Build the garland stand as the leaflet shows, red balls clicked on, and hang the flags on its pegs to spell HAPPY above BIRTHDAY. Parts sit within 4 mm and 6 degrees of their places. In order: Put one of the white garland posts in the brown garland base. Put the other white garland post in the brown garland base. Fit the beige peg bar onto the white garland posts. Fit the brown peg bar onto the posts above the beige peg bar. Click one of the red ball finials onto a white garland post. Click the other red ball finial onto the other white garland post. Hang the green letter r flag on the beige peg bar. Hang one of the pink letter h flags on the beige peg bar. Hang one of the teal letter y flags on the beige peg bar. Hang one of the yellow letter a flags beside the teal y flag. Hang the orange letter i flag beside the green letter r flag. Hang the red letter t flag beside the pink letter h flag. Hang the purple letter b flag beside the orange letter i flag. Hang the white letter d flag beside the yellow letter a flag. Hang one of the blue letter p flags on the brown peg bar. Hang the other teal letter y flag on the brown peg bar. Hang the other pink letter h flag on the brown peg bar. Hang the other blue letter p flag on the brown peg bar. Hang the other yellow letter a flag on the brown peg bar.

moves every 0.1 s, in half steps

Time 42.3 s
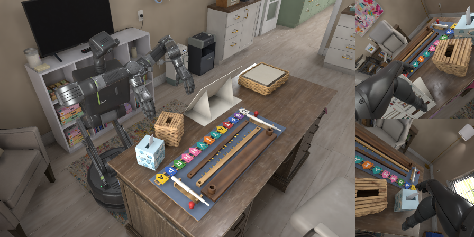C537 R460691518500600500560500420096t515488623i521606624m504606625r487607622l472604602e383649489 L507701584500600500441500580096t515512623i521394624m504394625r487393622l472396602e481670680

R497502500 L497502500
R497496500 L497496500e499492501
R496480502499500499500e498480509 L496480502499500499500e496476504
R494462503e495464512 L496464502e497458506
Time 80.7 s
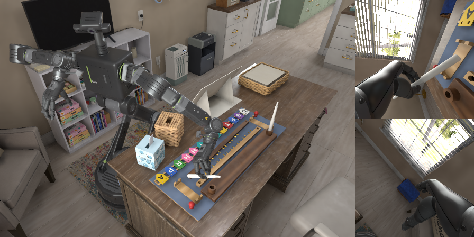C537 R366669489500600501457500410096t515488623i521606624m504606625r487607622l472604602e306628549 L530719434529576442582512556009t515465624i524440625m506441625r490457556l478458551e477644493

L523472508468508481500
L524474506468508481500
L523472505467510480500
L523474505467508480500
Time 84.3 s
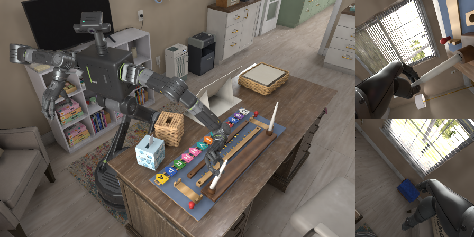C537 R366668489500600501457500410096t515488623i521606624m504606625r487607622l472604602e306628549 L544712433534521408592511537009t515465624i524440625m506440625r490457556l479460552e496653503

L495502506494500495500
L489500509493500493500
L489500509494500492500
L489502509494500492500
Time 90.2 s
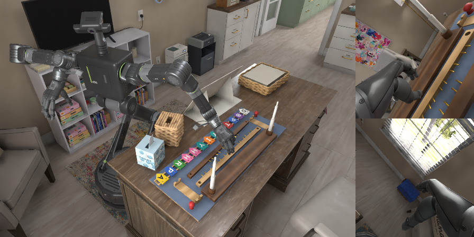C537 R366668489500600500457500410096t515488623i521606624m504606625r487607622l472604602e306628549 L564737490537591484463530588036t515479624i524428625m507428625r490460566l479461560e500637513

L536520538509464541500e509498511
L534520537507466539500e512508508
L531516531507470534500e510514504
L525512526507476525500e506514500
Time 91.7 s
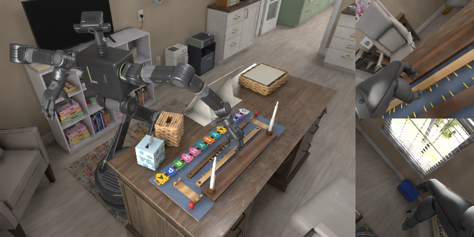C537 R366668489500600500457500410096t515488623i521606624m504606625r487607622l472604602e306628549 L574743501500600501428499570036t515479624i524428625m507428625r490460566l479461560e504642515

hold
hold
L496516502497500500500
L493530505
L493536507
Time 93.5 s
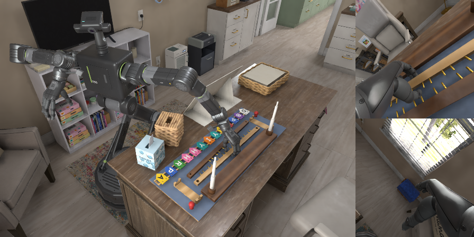C537 R366668489500600500457500410096t515488623i521606624m504606625r487607622l472604602e306628549 L571754504500600499428500570035t515477624i523428625m507427625r490460566l479461560e508648517

Lt501496500i501500500
hold
Lt500496500i500499500
Lt500497500
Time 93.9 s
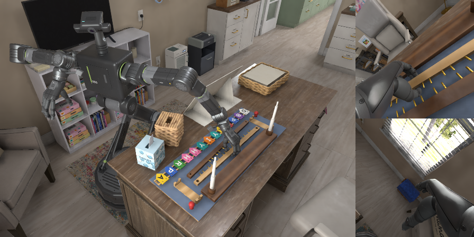C537 R366668489500600500457500410096t515488623i521606624m504606625r487607622l472604602e306628549 L571754504500600499428500570031t515473624i524427625m507427625r490460566l479461560e508648517

Lt500497500
Lt500497500
Lt500497500
Lt500497500
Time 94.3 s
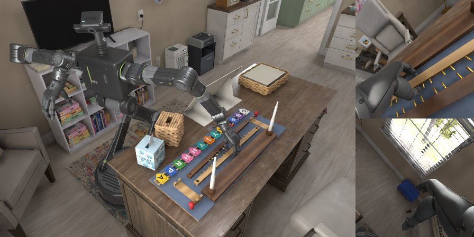C537 R366668489500600500457500410096t515488623i521606624m504606625r487607622l472604602e306628549 L571754504500600499428500570027t516469624i524427625m507427625r490460566l479461560e508648517

hold
Lt499498500
Lt499497500
hold
Lt500501500
Lt501490496i500506499m499506498r500500499l500500499
Lt502479491i499512497m499512496r500500497l500500497
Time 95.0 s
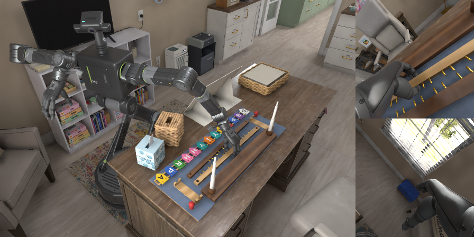C537 R366668489500600500457500410096t515488623i521606624m504606625r487607622l472604602e306628549 L571754504500600499428500570024t515466624i524428625m506428625r490460566l479461559e508648517

L499498501t503472488i498515497m499515495l501500497
L494484503r500500497
L492466506i499514497r500500497l501499497
L486442509i499514496
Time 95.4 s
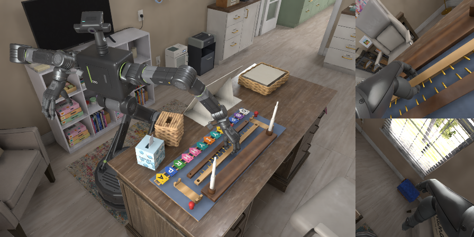C537 R366668489500600500457500410096t515488623i521606624m504606625r487607622l472604602e306628549 L571750505500600499428500569020t515465623i523429625m506429625r490460561l479460555e507645516

L485422513r500500497l500500498
L488406508r500499497l500500498
L492398503
L496396499
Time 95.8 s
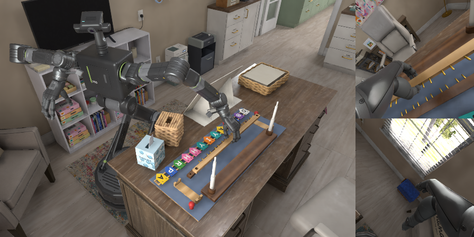C537 R366668489500600500457500410096t515488623i521606624m504606625r487607622l472604602e306628549 L569730506500600499428500570020t515465623i523430625m506429625r490459558l479460553e498634513

L499394499r500499498l500499499
L499396499
L499396499
L500396497r499499499l500499499e462458500
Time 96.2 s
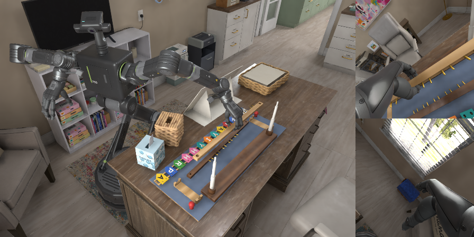C537 R366668489500600501457500410096t515488623i521606624m504606625r487607622l472604602e306628549 L569707506500600499428500569020t515465623i523430625m506429625r490459557l478459552e489624511

L504398493
L518404478
L534418463
L550448448
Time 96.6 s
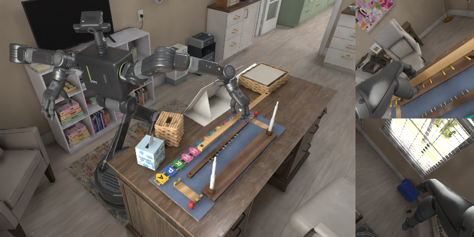C537 R366668489500600500457500410096t515488623i521606624m504606625r487607622l472604602e306628549 L574688500500600500428500570020t515465623i523430625m506430625r490458556l478458551e485620511

L560478441
L556498445
L545506454
L529510472
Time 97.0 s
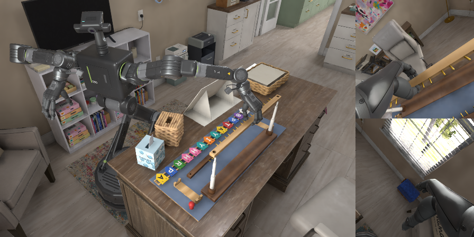C537 R366668489500600500457500410096t515488623i521606624m504606625r487607622l472604602e306628549 L585688489499600500428499570020t515465623i523430625m506430625r490458556l478458551e493628511

L514512485
L504508496
hold
hold
hold
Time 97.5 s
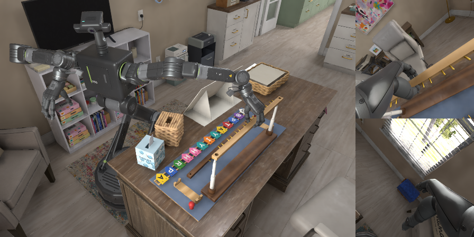C537 R366668489500600500457500410096t515488623i521606624m504606625r487607622l472604602e306628549 L587689488500600500428500570020t515465623i523430625m506430625r490458556l478458551e495631511

Lt502474489r500499499
hold
hold
hold
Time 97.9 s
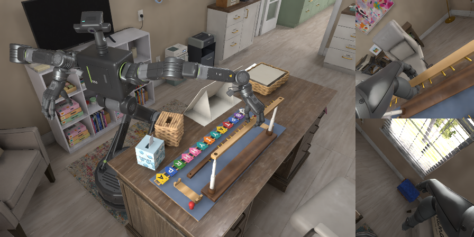C537 R366668489500600500457500410096t515488623i521606624m504606625r487607622l472604602e306628549 L587689488500600500428500570020t514465623i523430625m506429625r490457556l478458551e495631511

Ll501502502
L497500503
hold
Ll502502502
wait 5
L494500500499498501500
L490498502
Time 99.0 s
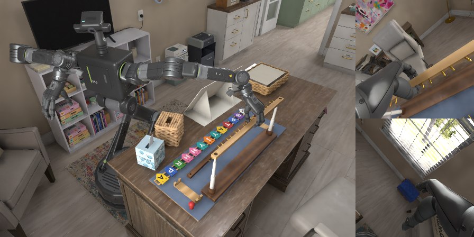C537 R366668489500600500457500410096t515488623i521606624m504606625r487607622l472604602e306628549 L587690488499600499428500569020t514465623i523430625m506429625r490457556l480462554e495631511

L490500502499496501500
L494502503499498499500
L496506502497500497500
L496508502494500495500
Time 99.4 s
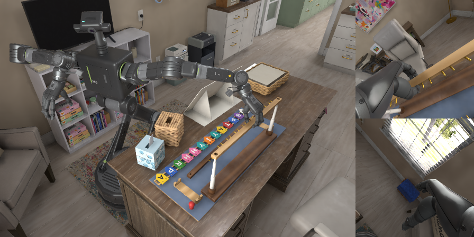C537 R366668489500600500457500410096t515488623i521606624m504606625r487607622l472604602e306628549 L586690488499600498427501568020t514465623i523430625m506429625r490457556l480462554e494630511

L494510503494500492500
L493510505493500490500
L493510505490500491500
L493510505490500491500
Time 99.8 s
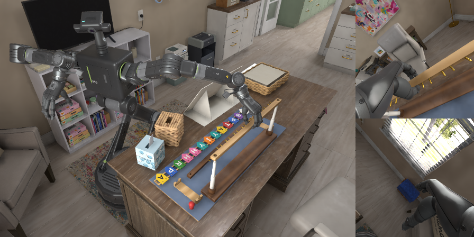C537 R366668489500600501457500410096t515488623i521606624m504606625r487607622l472604602e306628549 L585692488505600493427508568020t514465623i523430625m506429625r490457556l480462554e492627511

L493512507493500490500
L493512507493500490500
L493512505491500492500
L494512503491500492500
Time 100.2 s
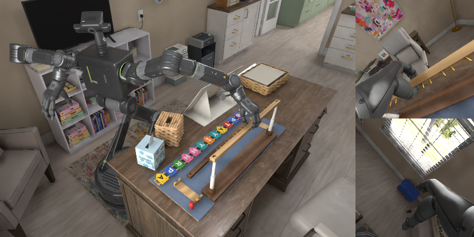C537 R366668489500600500457500410096t515488623i521606624m504606625r487607622l472604602e306628549 L585695489512598486428518567020t514465623i523430625m506429625r490457556l480462554e492624513

L494512503491500492500
L496510504495500493500e497506494
L496510504e498514487
L497512503e501512490
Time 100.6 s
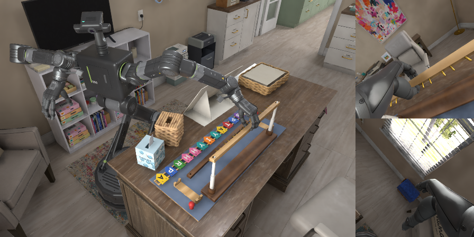C537 R366669489500600501457500410096t515488623i521606624m504606625r487607622l472604602e306628549 L585697489516597483429524566020t514465623i523430625m506429625r490457556l480462554e492625512

L499510501e504506498
L499506501
L496504502501500501500
L494504497
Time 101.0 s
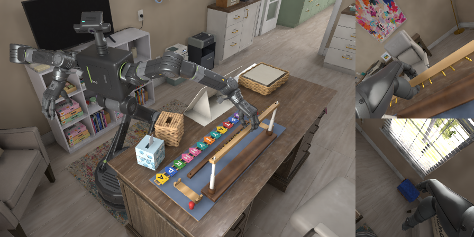C537 R366668489500600500457500410096t515488623i521606624m504606625r487607622l472604602e306628549 L585699489516597483429523566020t514465623i523430625m506429625r490457556l480462554e492626512

L494504495503500503500
L498504496506500508500
L501504499510500512500
L504504498513500515500
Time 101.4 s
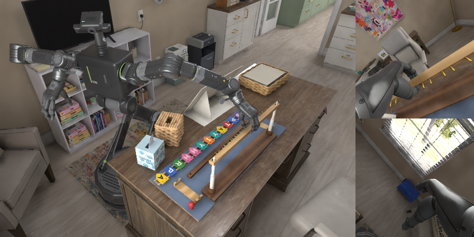C537 R366668489500600500457500410096t515488623i521606624m504606625r487607622l472604602e306628549 L584700489510599487428516567020t514465623i523430625m506429625r490457556l480462554e493628511

L506504497515500516500
L507506495515500514500
L504508496513500512500
L501506499509500508500
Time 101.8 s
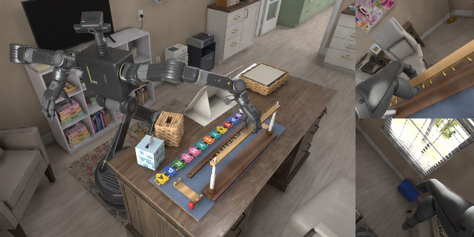C537 R366668489500600500457500410096t515488623i521606624m504606625r487607622l472604602e306628549 L586701488500600498427501568020t514465623i523430625m506429625r490457556l480462554e495634510

hold
hold
hold
hold
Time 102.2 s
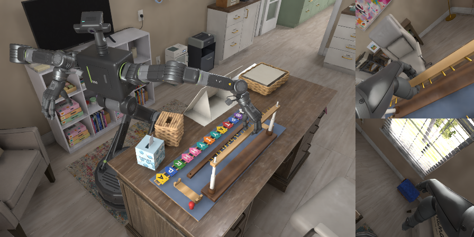C537 R366668489500600500457500410096t515488623i521606624m504606625r487607622l472604602e306628549 L586702488498600500427499568020t514465623i523430625m506429625r490457556l480462554e496635510

L497514500
L496530499
L497544500500498500500
L497548500
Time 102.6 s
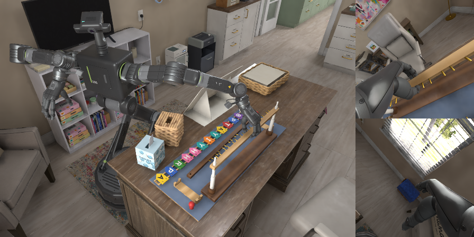C537 R366668489500600500457500410096t515488623i521606624m504606625r487607622l472604602e306628549 L586707488498600500427499568020t514465623i523430625m506429625r490457556l480462554e497637509

L499548501
L497546503
L497538500
L497530500
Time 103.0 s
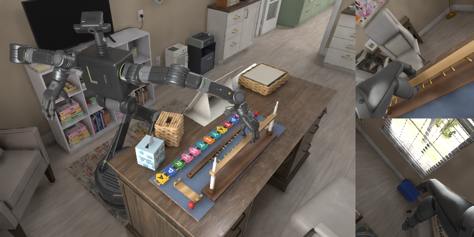C537 R366668489500600500457500410096t515488623i521606624m504606625r487607622l472604602e306628549 L586717488498600500426499568020t514465623i523430625m506429625r490457556l480462554e499640510

L499522499
L499516499
hold
hold
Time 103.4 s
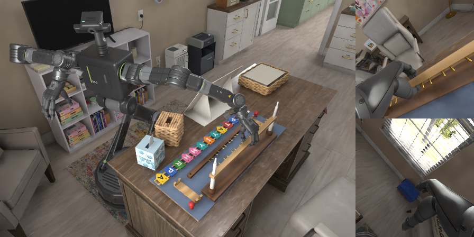C537 R366668489500600500457500410096t515488623i521606624m504606625r487607622l472604602e306628549 L586720487498600500426499568020t514465623i523430625m506429625r490457556l480462554e500642510

hold
L496500502t501486496i499507499m500507498l500500501
Lt500501500i500501500m500501500l500500501
L499500501i500499500m500499500l501500500
L499500501t500501500i500498500m500498500l501500500
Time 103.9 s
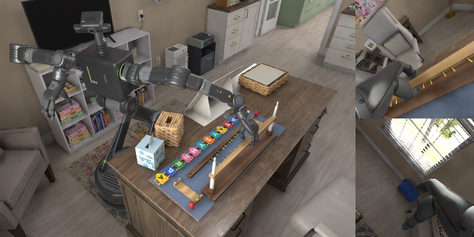C537 R366668489500600500457500410096t515488623i521606624m504606625r487607622l472604602e306628549 L586720487498600500426499568024t514468624i523429625m506429625r490457556l479462554e500641510

Lt500500499i500497500m500498500
Lt500502500i500497500m500497500
Lt500503500i500497500m500497500
Li500499500m500498500
